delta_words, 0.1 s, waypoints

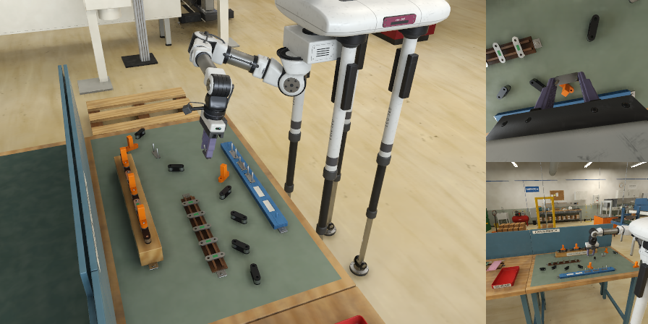R -112 762 1174, -20 98 -8, -35 0 93, 43. Base. Camera 1738, 0 57 82, 100 -1 0

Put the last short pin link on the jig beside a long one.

R right 56 up 2 near 29 tipnear 1 cw 2 tipleft 3 close 13 B500500500
